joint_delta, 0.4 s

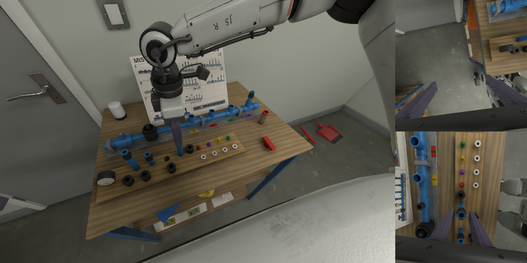R joints 122 16 -117 99 -60 71 -15, 425 -47 130, 0 0 -100, -100 8 0, 40. L joints 119 85 -95 122 106 -109 39, 320 385 189, 0 0 -100, 0 -100 0, 128. Torso joints 358. Base. Head -18 49. Camera 144 -24 464, 63 -21 -75, -31 -95 0

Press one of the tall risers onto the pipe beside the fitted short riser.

R495499497503494493503460
